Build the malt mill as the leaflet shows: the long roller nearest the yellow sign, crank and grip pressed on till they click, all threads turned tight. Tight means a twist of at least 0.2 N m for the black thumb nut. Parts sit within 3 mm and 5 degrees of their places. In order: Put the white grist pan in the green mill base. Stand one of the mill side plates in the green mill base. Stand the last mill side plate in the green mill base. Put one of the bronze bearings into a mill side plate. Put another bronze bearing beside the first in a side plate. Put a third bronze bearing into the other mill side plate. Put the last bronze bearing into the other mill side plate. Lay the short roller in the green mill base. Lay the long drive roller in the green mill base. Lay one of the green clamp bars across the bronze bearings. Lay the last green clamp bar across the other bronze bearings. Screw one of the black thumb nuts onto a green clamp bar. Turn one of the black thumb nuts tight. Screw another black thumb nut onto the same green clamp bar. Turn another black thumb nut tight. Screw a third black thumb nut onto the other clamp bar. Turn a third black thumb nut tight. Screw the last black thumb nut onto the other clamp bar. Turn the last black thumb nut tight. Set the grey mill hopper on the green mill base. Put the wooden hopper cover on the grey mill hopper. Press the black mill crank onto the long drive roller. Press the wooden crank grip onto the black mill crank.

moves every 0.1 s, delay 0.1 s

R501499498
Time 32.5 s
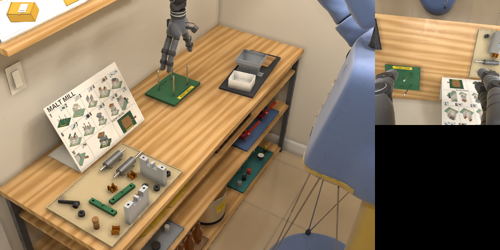C539 R494733649500600500449500414152t500408677i515590678m485590678e593625694

hold
R500499499
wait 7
B500503500
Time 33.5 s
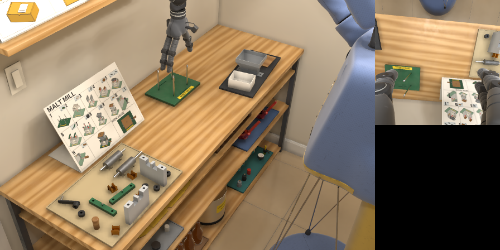C539 R493733649500600500449500414152t500408677i515590678m485590678e593625694

B501510500
B503520500
B505531500
B505540499
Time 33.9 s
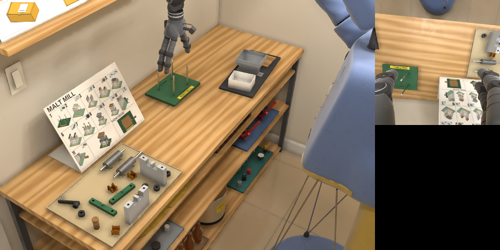C539 R490733645500600499449500414152t500408677i515590678m485590678e590625690

B506548499
B507555500
B508561500
B509565499
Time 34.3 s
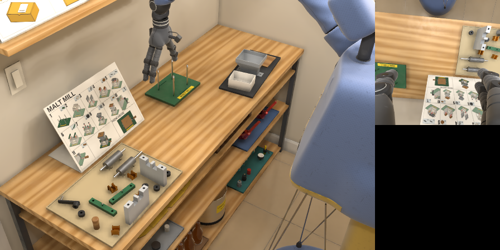C539 R476733627500600500448500414152t500408677i515590678m485590678e577625674

R500499498 B509566499
B509567500
B509565500
B508563500
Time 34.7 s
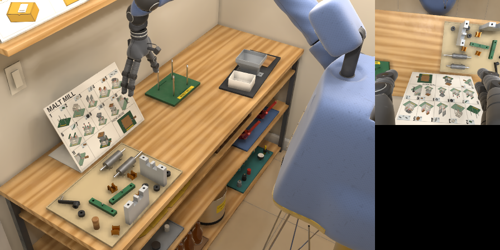C539 R458733605501600500448500414152t500408677i515590678m485590678e560625652

B508559500
B507552500
B506544499
B505535500
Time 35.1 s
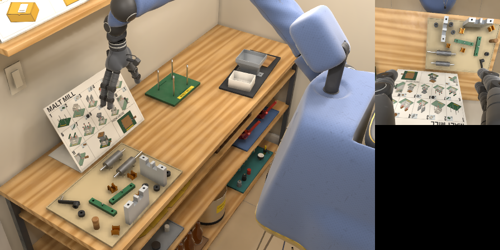C539 R442733586501600500448500415152t500408677i515590678m485590678e544625632

B503526500
B502515500
hold
hold
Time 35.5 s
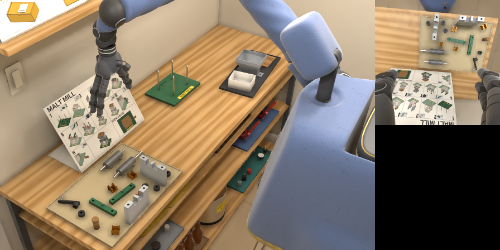C539 R436733578501600500448500415152t500408677i515590678m485590678e537625623

hold
hold
hold
hold
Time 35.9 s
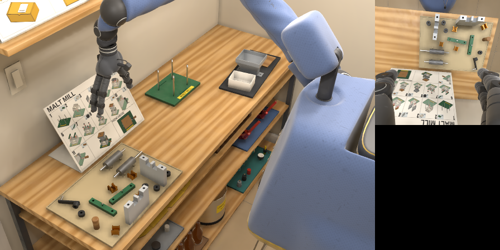C539 R437733579500600500448500415152t500408677i515590678m485590678e536625623

hold
hold
R505501503501499501500t500501500i500499500m500499500
R509503507501497502500t500510500i500490500m500490500
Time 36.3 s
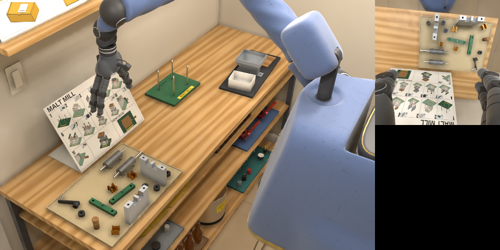C539 R437733579500600500448500414152t500408677i515590678m485590678e536625623

R517506516502494503500t500505502i500498501m500498501
R524510525503491504500t500512504i500492503m500492503
R532514533504489505500t500502499i500497499m500497499e535501532
R538517539505487505500t500499498i500499499m500499499e542502535
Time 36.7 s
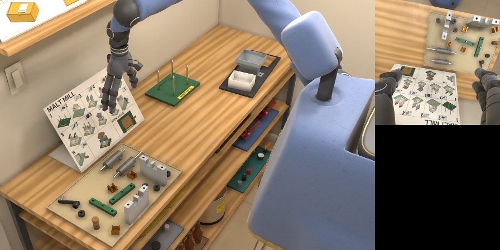C539 R445737589495600503458501409141t500419680i515583680m485583680e544625631

R541517542505486505500t500498497i500501498m500501498e545505536
R541518542505486505500t500501499e546508536
R540518542506486504500t500512503i500490502m500490502e546510534
R540518543506486503500t500501500i500498500m500498500e547512532
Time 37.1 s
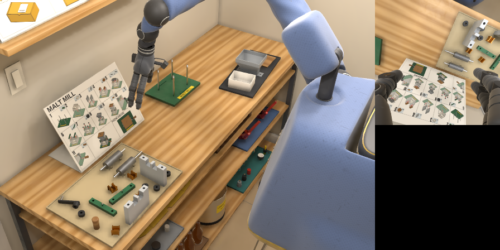C539 R462746608486599508477505403140t500419677i515581679m485581679e564626647

R540518542505486502500t500506501i500496501m500496501e548514530
R541519543505486501500t500513501i500491501m500491501e549517529
R541519543506486501500t500499500i500500499m500500499e550519527
R541518543506486501500t500492498i500505498m500505498e551521525
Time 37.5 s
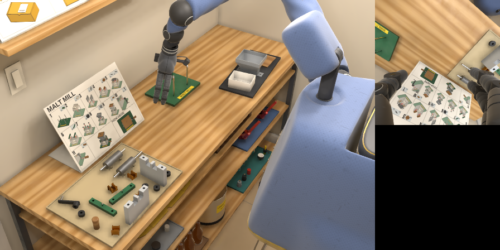C539 R479754628480597512499512401119t500430679i515573680m485573680e585632660

R540518543505487500500i500507498m500507498e552523524
R540518544504487499500t500495498e552525521
R540518544505486498500e553527519
R541518543505486498500e553528516
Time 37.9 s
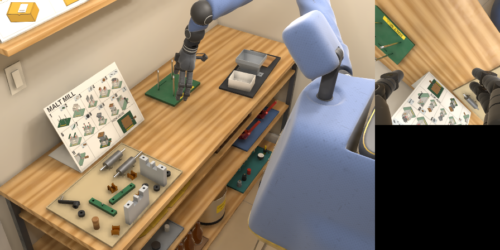C539 R497763648477596514520518404136t500420677i515579678m485579678e609641670

R540518543504487498500e552530514
R540518543504487497500e551529511
R540518544504487497500e548531508
R539518543503487496500e546531506
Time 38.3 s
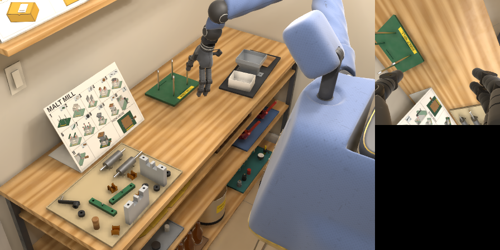C539 R514772668477596514540522411137t500420676i515579678m485579678e632653677

R538517542502487496500e541531504
R537517541502487496500e538541505
R536516540502488495500e537551506
R538517541502488495500e531554504
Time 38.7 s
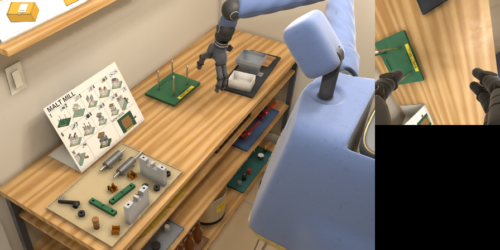C539 R530780687479597511559522422137t500420676i515579678m485579678e651668679

R539517543501487494500
R539517544501486494500
R538517544501486494500
R539517544500486493500e507510499
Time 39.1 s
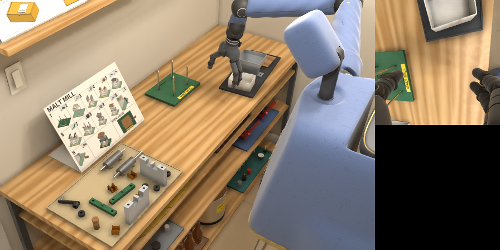C539 R547788706485599508575517436137t500419676i515579678m485579678e664686679

R539517544499487492500e502503500
R538517543498487492500e495501502
R534515539498488493500e492503503
R529512533498490494500e491507504
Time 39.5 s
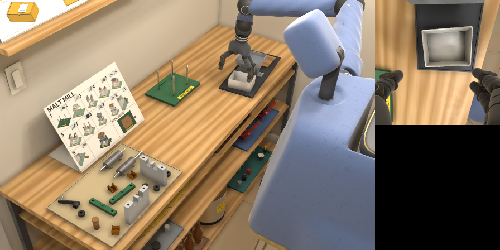C539 R564797725494600502588506453137t500419676i515579678m485579678e666689679

R520507523499493496500e491508504
R512503514500495497500e493506503
R506500506e494501502
Re494499502
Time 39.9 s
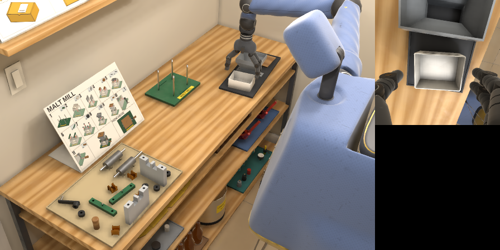C539 R572801735499600499593501463137t500419676i515579678m485579678e664692680

hold
hold
hold
hold
hold
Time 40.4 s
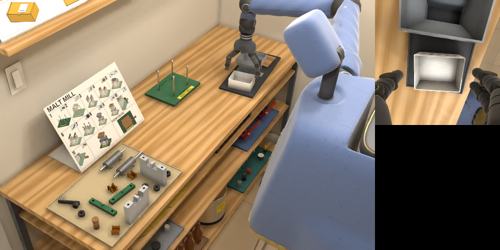C539 R572801735500600500593500462137t500419676i515579678m485579678e664692680

R500497497
R500496497
R500497498
hold
hold
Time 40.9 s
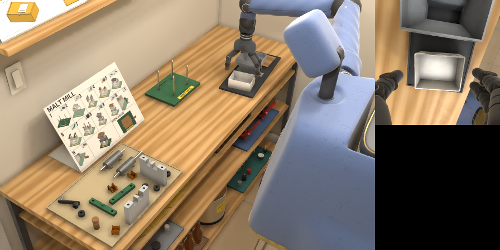C539 R572800735500600500593500462137t500419676i515579678m485579678e664692680

R501502497
R501507495
R501515496500501500500
R501520497
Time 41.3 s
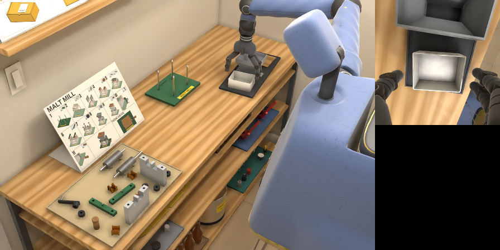C539 R572803734500600500593500462137t500419676i515579678m485579678e664692680

R501518498e496508502
R500511498e496510502
R501504498
hold
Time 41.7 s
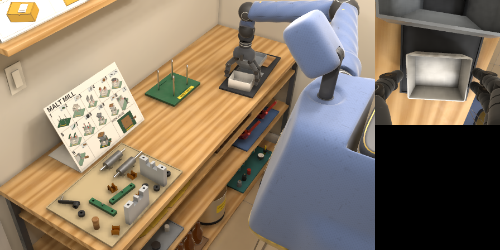C539 R572811733500600500592500462137t500419676i515579678m485579678e663695681

hold
hold
Rt500507500i500496500m500496500
Rt500515500i500488500m500488500
Rt500513500i500488500m500488500
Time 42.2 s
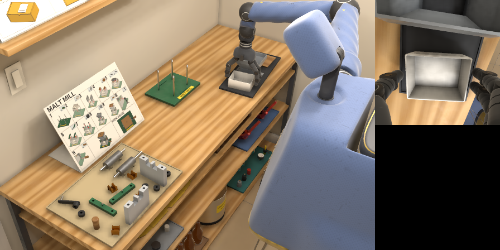C539 R572810733500600500592500462134t500421676i515578678m485578678e663696681

Ri500489500m500489500
Rt500492500i500499500m500499500
Rt500497502i500498501m500498501
Rt500505502i500496501m500496501
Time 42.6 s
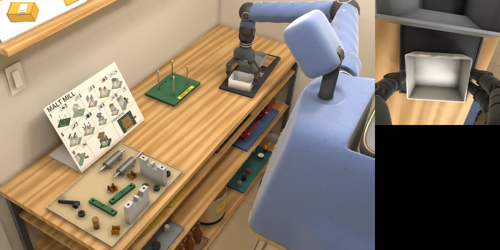C539 R573810733500600500592500462116t500429676i515568678m485568678e664696681

Rt500513501i500488501m500488501
hold
Rt500510500i500489500m500489500
R500497499
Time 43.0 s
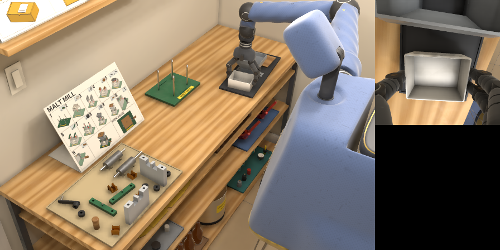C539 R572811733500600500592500462113t500430677i515565678m485565678e663696681

R500492498t500511501
R499485498t500512501i500492500m500492500
R496473498
R490462497
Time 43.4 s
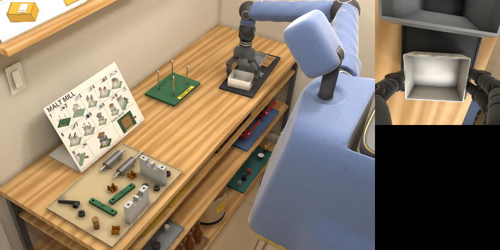C539 R572808733500600500592500462113t500429677i515564678m485564678e664695680

R478454496500501499500
R467451495500502499500e470476506
R455454493500503499500e460471507
R449461492500503500500e453471507
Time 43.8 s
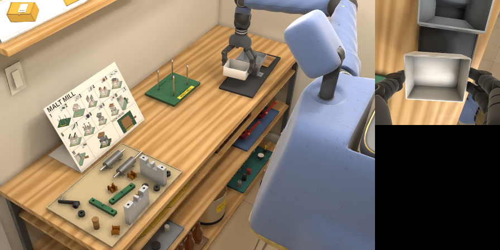C539 R563790732500600500592501460113t500429677i515565678m485565678e658689681

R444470492500503500500e447474506
R441476492500503500500e443479505
R440481491500503500500e441482503
R439485491500503500500e442484500
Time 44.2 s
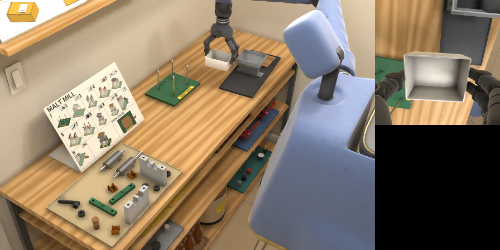C539 R539777729500600500590500455113t500429677i515565678m485565678e637677683

R439489491500504501500e440489499
R438491491500504501500
R438495491501503501500
R439499491501503500500
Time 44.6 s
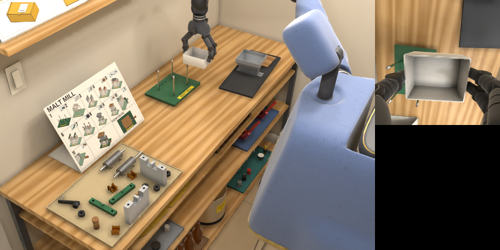C539 R512772726500600499587499450113t500429677i515565678m485565678e611671683

R447501491500503501500e442493488
R458503493501502501500e453493488
R474502496e470501493
R487504497501501501500e482506497
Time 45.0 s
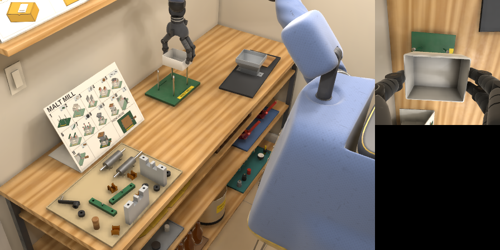C539 R489774723501600499585499447113t500429677i515565678m485565678e587668678

R496502499
R499499498
hold
hold
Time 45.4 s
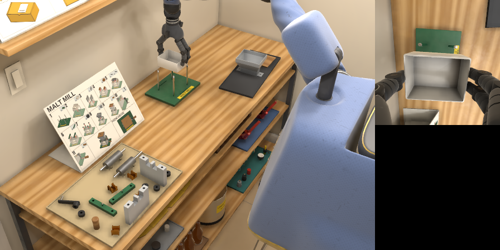C539 R485776722500600500584500446113t500429677i515565678m485565678e583668677

R500505499499500501500
R501516501
R502532501
R501543499
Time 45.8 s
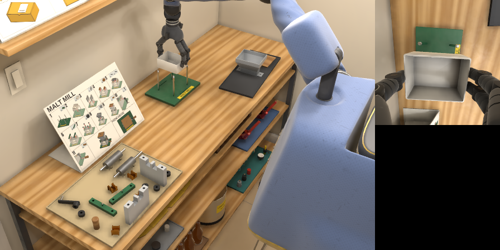C539 R485779722499600499584500446113t500429677i515565678m485565678e583671677

R500548499500500500500
R501545499
R501534498
R501520498
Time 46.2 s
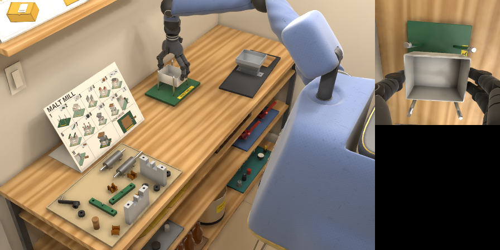C539 R485799723500600498584499446113t500429677i515565678m485565678e581681679

R501508498e495507500
hold
hold
hold
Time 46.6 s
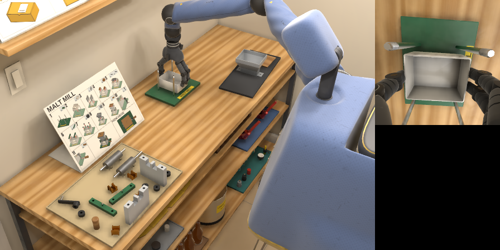C539 R485806722500600499584500446113t500429677i515565678m485565678e581684680

hold
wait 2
R501500499
R501502499499501500500
R501504499
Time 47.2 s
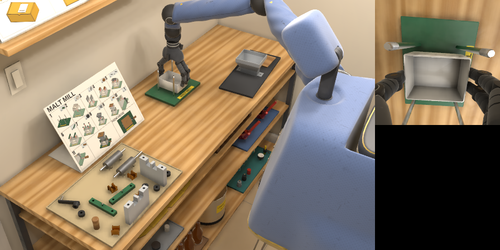C539 R485806723499600499584500446113t500429677i515565678m485565678e581684680

R500504499500500500500
R501503498
R501501498
hold
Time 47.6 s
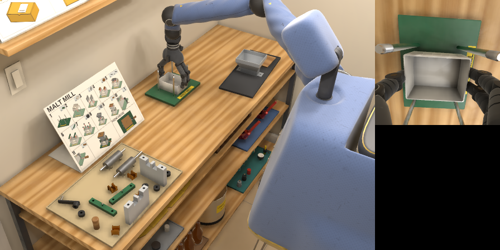C539 R485808723500600498584499446113t500429677i515565678m485565678e580686680

hold
Rt500508501i500494501m500494501
Rt500502500i500498500m500498500
Rt500499500i500501500m500501500
Rt500498500i500502500m500502500
Rt500497500i500503500m500503500
Rt500496500i500505500m500505500
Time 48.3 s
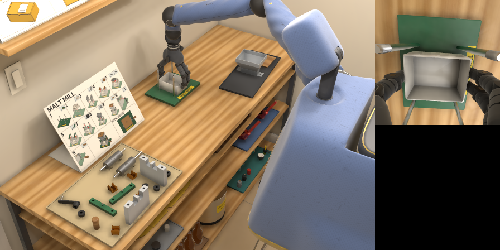C539 R485809723499600498584499446117t500427677i515566678m485566678e581686680

Rt500494500i500510500m500509500
Rt500497500i500508500
hold
hold
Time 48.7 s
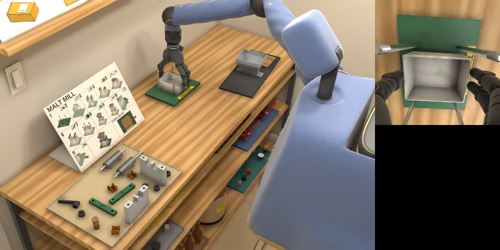C539 R485809723500600498584499446131t500421677i515575678m485575678e580686680

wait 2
R500497499
R500492498
R501485498
R501473498
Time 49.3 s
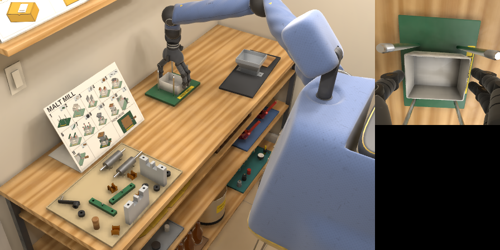C539 R485807723499600498584499446132t500422677i515576678m485576678e580685680

R501463499
R500459499
R500462498
R500472498e494487495
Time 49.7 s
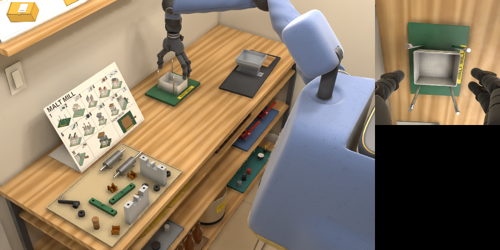C539 R485792723499600498584500446132t500422677i515576678m485576678e583679679

R500482499e494493496
Re494500498
hold
hold
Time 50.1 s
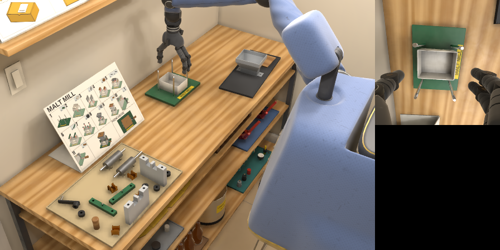C539 R485786723499600498584500446132t500422677i515576678m485576678e583674678

R501498498
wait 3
R501498498
hold
hold
R500497498t500502500i500499500m500499500
R500492496500499500500t500512500i500490500m500490500
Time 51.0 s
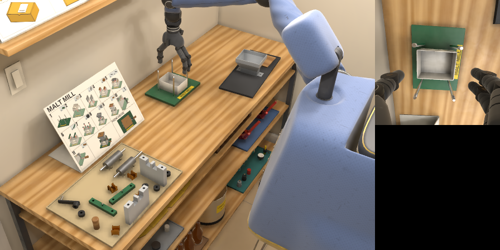C539 R485786723500600498584499446132t500422677i515576678m485576678e583674678

R500487491500498500500t500514500i500487500m500488500
R499484479500495500500t500510500i500488500m500488500
R497484465501491500500t500505500i500487500m500488500
R495486451501487500500t500503500i500487500m500488500
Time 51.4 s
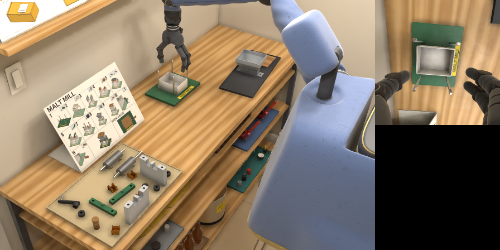C539 R485782718499600498586499449107t500435677i515564678m485564678e585672678

R494489440500484500500t500505500i500488500m500488500
R494494436499483500500t500507500i500488500m500488500e501492498
R494497435499482500500t500509500i500488500m500488500e498493497
R493499435499482500500t500509500i500488500m500488500e494495497
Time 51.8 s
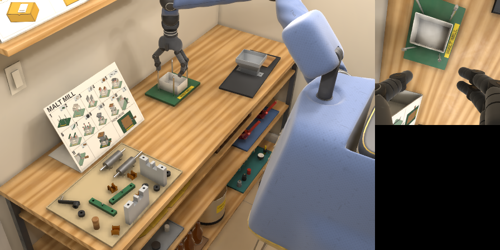C539 R483778695499600499595500469087t500440677i515549678m485550678e589667678

R494501435499483500500t500509500i500488500m500488500e490498497
R493501435499483500500t500511500i500488500m500488500e487497496
R493503434500482500500t500512500i500489500m500488500e485497495
R493503434500482500500t500512500i500495500m500495500e481498494
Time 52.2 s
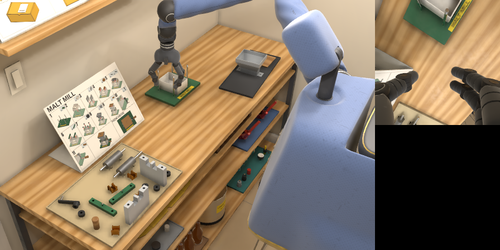C539 R480779667499600499600501495060t500452677i515534678m485535678e586664676

R494503434499482500500t500512500i500496500m500496500e478498492
R494504436499483500500t500512500e476498491
R494505436499483500500t500502499i500496499m500496499e473499490
R493505435499482500500t500503500i500499500m500499500e469499488
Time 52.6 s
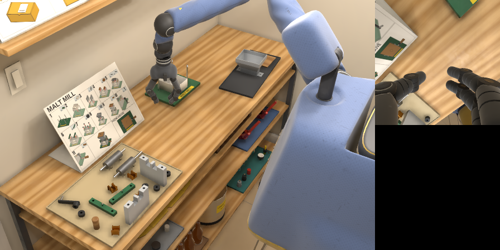C539 R478781639499600500598501522038t500467677i515528678m485528678e577661672

R493505435499482500500t500503500i500499500m500498500e467500486
R494506435499483500500t500508498i500496499m500496499e465501484
R494506435499483500500t500501500i500499500m500499500e463500481
R494506436500483500500t500499501i500502501m500502501
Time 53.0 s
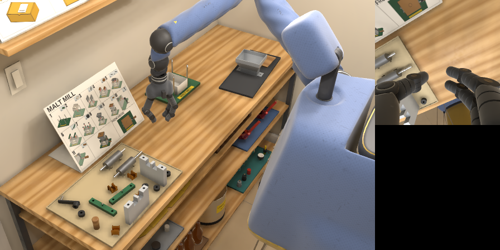C539 R475784611500600500588500547031t500472676i515525677m485525678e562659665

R494507436500483500500t500498501i500503501m500503501
R494507436499483500500
R494507438499483500500e461502473
R495506446500485500500
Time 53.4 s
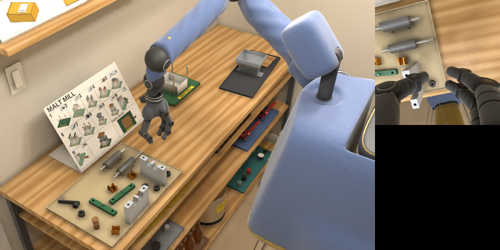C539 R473787584500600500573500568033t500471677i515527678m485527678e544659654

R496504455500488500500
R498503469499492500500
R499502482499495500500
R500500492
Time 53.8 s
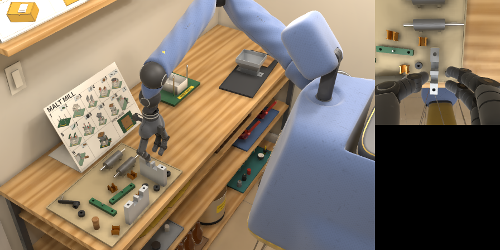C539 R471790565500600501559500581033t500471677i515527678m485527678e531659643

hold
hold
R500499498
hold
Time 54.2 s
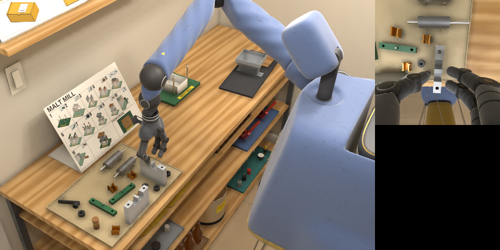C539 R471790563500600500558500582033t500471677i515527678m485527678e530659642

R500500498
R500500499
hold
hold
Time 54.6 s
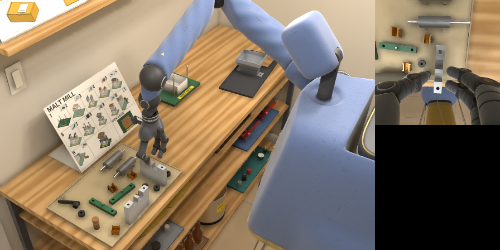C539 R470790563500600500558500582033t500471677i515527678m485527678e529660642

hold
R500502499
R500507500
R500514500
R500519500
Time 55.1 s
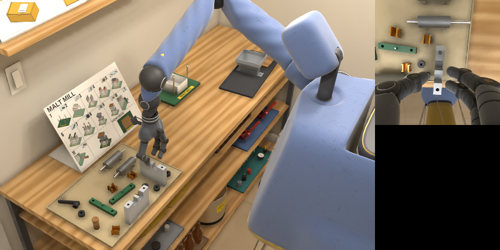C539 R470792563500600500558500582033t500471677i515527678m485527678e529661642

R501522500
R501522499e495514501
R500516499
R500509498
